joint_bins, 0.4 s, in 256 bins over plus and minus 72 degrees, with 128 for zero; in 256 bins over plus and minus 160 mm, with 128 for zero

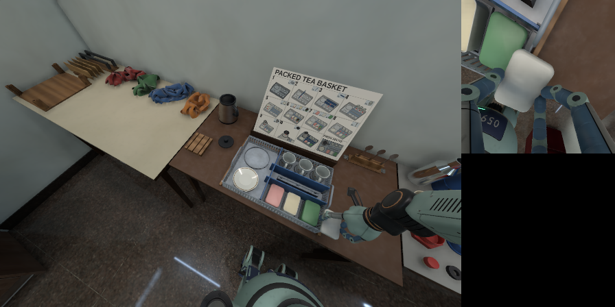R joints 12 9 140 4 23 74, 282 -66 100, 0 0 -100, 0 -100 0, 41, tips 0 -61 149, 8 9 146, -9 9 147. Torso joints 263. Base. Head 28 58. Camera 34 243 698, 47 25 -85, 48 -88 0

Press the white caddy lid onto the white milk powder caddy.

100 128 128 118 128 166 47 128 128 128 128 128 128 128 128 128 128 128 128 128 128 128
